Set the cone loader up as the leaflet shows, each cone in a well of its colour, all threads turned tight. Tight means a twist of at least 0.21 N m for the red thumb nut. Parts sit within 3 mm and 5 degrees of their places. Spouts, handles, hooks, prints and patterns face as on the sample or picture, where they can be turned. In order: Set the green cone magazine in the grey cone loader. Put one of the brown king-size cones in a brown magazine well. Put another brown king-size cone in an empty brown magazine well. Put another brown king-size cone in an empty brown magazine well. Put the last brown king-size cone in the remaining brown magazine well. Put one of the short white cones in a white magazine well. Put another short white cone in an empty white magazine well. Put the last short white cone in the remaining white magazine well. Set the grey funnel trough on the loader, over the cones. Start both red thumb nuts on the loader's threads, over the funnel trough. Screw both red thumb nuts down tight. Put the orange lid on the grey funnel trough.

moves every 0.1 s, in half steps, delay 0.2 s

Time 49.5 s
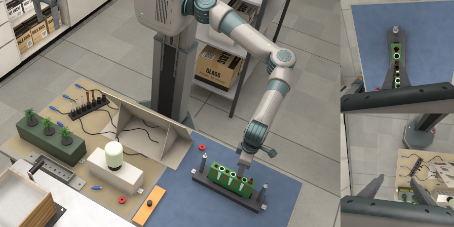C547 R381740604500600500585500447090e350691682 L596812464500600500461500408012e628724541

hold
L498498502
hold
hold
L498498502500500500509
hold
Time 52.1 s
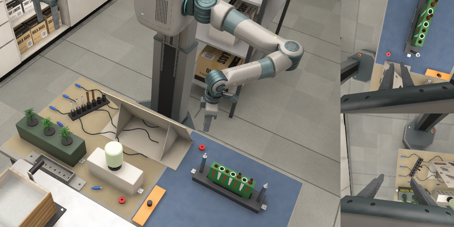C547 R381740604500600500585500447090e350691682 L556792512500600498493498400021e634718546

L384504588502482502500
L384506586502482502500e404518425
L383508584502482502500
L383508583500482502500
L383510583500482500500
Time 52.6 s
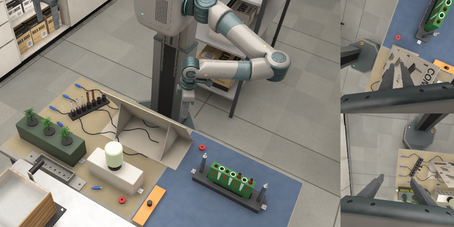C547 R381740604500600500585500447090e350691682 L532793529500600499507499400021e617722531

L380512581500480500500
L380512579502480502500
L380512577500480502500
L380512577500482502500
L380514577500482502500e332532473
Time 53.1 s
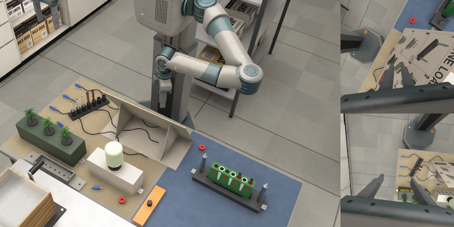C547 R381740604500600500585500447090e350691682 L508795545500600499520499402021e588729518

Re497508497 L379516575500482502500e333528483
L379516573500482502500
L379518573500482502500
L378518571500482502500
L378520569500482502500
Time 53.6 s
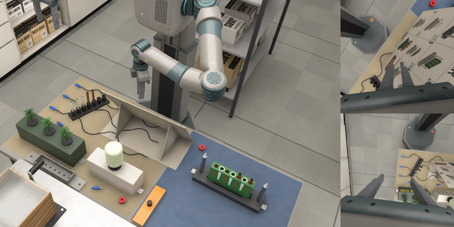C547 R380741604500600500585500447090e350691681 L482799560500600499533499405021e553735514

L375522566500482502500
L374524562500482502500
L373528558500484502500
L374532550500484502500
L372538542500484502500
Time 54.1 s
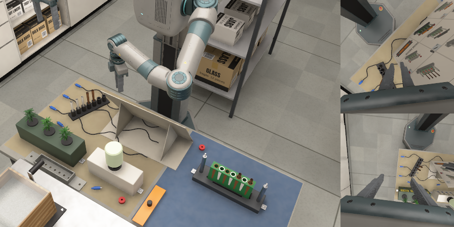C547 R380741605500600500585500447090e350691681 L456804573501600500544499410021e522741521

L377542535500486502500e396520557
L385544529500488502500
L407540522498490502500
L432534515
L459524507
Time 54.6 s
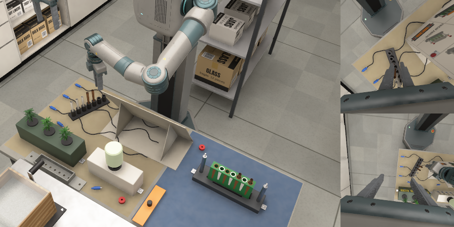C547 R380741605500600500585500447090e350691681 L431812580501600500553500415021e501746533

hold
hold
hold
L502498502
hold
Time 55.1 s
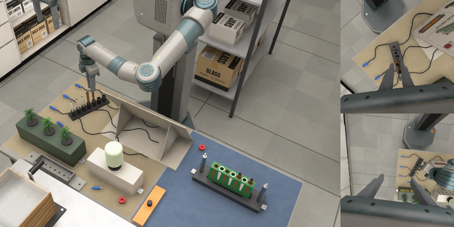C547 R380740604500600500585500447090e350691681 L426816581500600499554500416021e497747536

hold
hold
L506498499
L508498498
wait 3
L502512500
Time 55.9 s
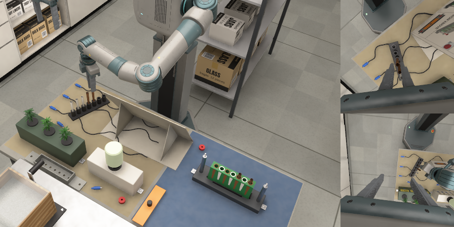C547 R380741605500600500585500447090e350691681 L426816581500600499554500416021e498747536

L502524500502498500500
L502532500
L504532499
L504522499
L502512500
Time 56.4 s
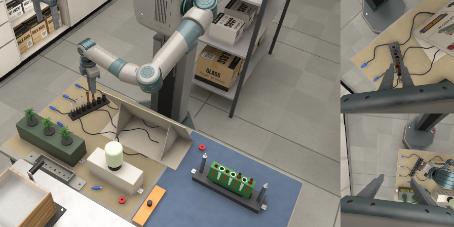C547 R380741605500600500585500447090e350691681 L426820581500600500555500416021e498750536

hold
L502500502500500500497
hold
L504498501500500500497
hold
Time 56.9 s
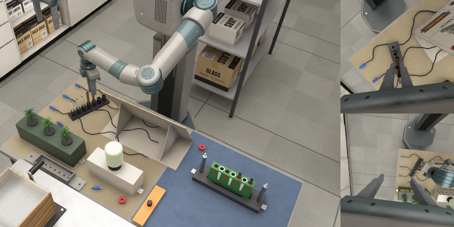C547 R380741605500600500585500447090e350691681 L426822581500600500555500416018e499751537

L502498500500500502497
hold
L502498502500500500497
hold
L502496502
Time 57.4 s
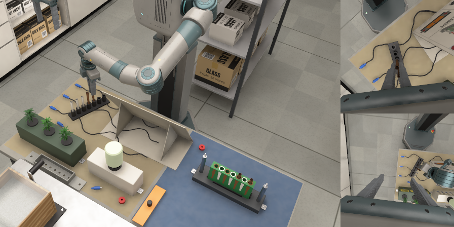C547 R380741605500600500585500447090e350691681 L426822581500600501555500416012e499751536

L502486500
L502470500
L504442501
L510414500500502500500
L530394496500504500500e512440471
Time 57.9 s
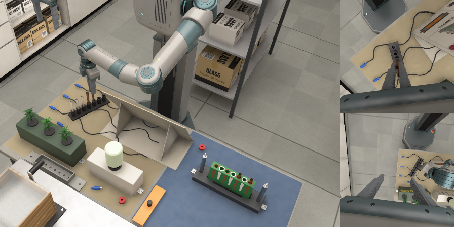C547 R380741605500600500585500447090e350691681 L426818581500600501555500416012e498749536

L553388491500508500500
L581392485500512500500
L600402480500514500500
L615418473500516500500
L621430466500518500500
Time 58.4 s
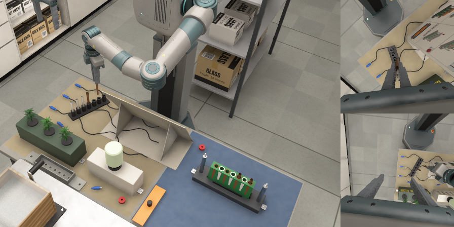C547 R380741605500600500585500447090e350691681 L437797579500600500550500413012e505737528

L626442459500520498500
L629450452500520498500
L629460446502520498500
L629466442502520498500
L630470437502520498500
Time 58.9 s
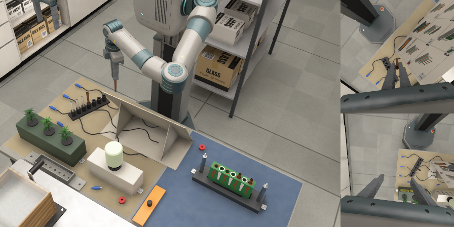C547 R380741605500600500585500447090e350691681 L461785570499600500538500407012e527731517

L629472435500520498500
L629476433500518500500
L627478434500518500500
L626480432500518500500
L626480430500520498500
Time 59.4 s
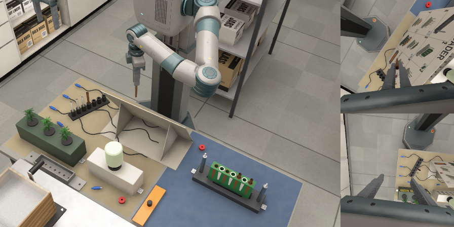C547 R380741604500600500585500447090e350691682 L487779556499600501525501403012e559727513

L624482430500520498500
L624482428500520498500e658476540
L624484428500518498500e658476550
L623484426500518500500
L621486427500518500500
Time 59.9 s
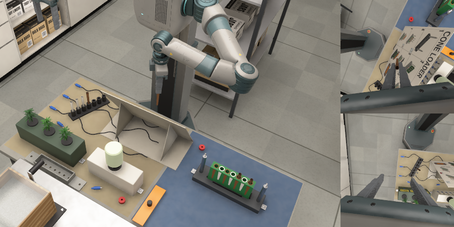C547 R381741604500600500585500447090e350692681 L512776541499600501511501401012e594722519

L621490425498520500500
L620490423498520498500
L618492419498520498500
L617494417500520498500
L615498416500520500500
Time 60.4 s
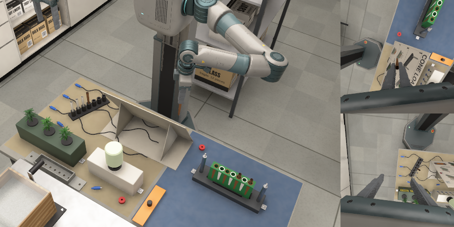C547 R381740604500600500585500447090e350691681 L537774525499600501498501400012e621719534

L612502412498520500500
L610506411498520500500
L605512406498520498500
L599518401498520498500
L588526395498520498500
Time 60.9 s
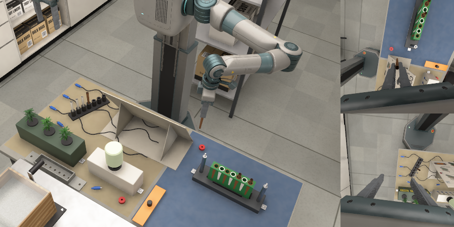C547 R381740604500600500585500447090e350691681 L559775507499600502484502401012e635717546

L581536391498520500500
L572542388498520500500
L570548389498520498500
L564550396496518499500
L558550410496516499500e473512471
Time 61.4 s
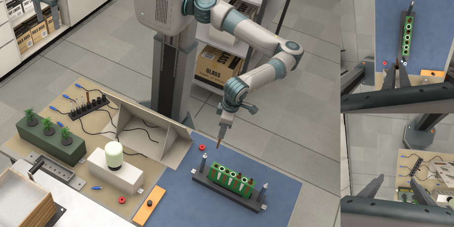C547 R381740604500600500585500447090e350691681 L576782484498600502470502405012e635718546

L544542431496514499500
L529530455
L513516475498506498500
L506506490
hold
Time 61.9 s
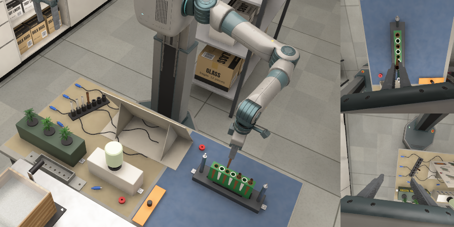C547 R381740604500600500585500447090e350691681 L585790471499600501462501408012e631720543

hold
L498498502
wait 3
L497498505
L495498505
hold
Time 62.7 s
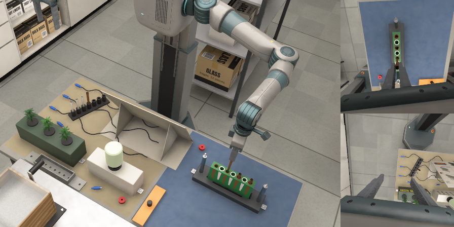C547 R381740604500600500585500447090e350691681 L585791470499600501461501408012e630720542

hold
hold
L500510502498500500500
L500528502498500498500
L501558504
L500582502
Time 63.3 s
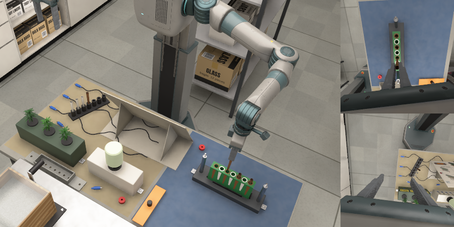C547 R381740604500600500585500447090e350691681 L585792470499600500461500408012e631721542

L500596502
L500596502
L499578504
L501556504498500500500
L501530504
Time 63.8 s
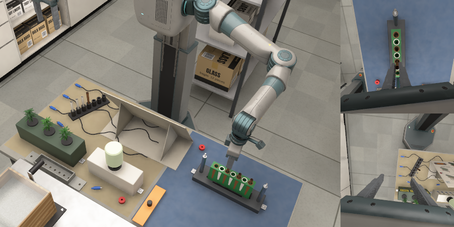C547 R381740604500600500585500447090e350691681 L585809470500600500461500408012e629725541

hold
L498502502
hold
hold
hold
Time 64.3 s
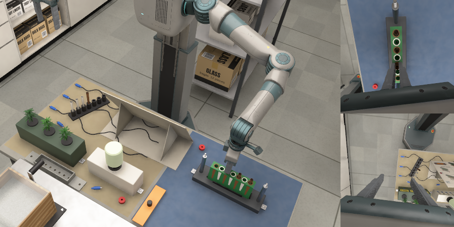C547 R381740604500600500585500447090e350691681 L585815470500600500461500408012e629726541

L500498502500500500509
hold
hold
hold
L498494502
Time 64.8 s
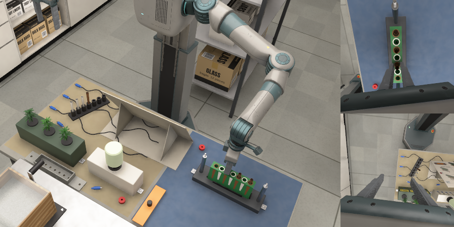C547 R381740604500600500585500447090e350691681 L585815470500600500461500408021e628726541

L498484502
L497468505
L491442516500498500500
L480422533500496500500
L464412559500492500500
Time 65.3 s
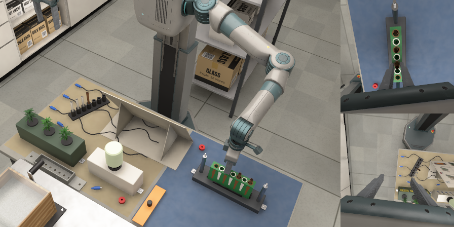C547 R381740604500600500585500447090e350691681 L585812470500600500461500408021e629725542

L446414583500488500500
L436424602500484500500
L428434612500482500500
L422446615502482500500
L417456616502480502500
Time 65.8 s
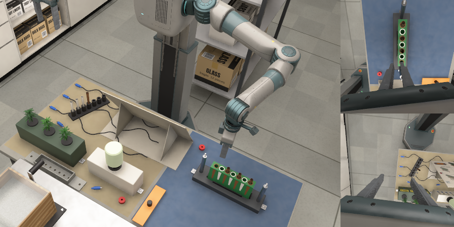C547 R381740604500600500585500447090e350691681 L576796484500600499468499405021e635720547

L410466614502480502500e489494486
L403472609502480502500
L396480606502480502500
L391486603502480500500
L388492600502480500500
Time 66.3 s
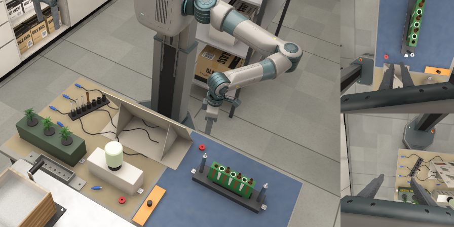C547 R381740604500600500585500447090e350691681 L558788506500600499482499402021e633719545

L383498595502480502500
L382502591502480502500
L380504589502480502500
L380506587502480500500e377532424
L379508585500480502500e364526429
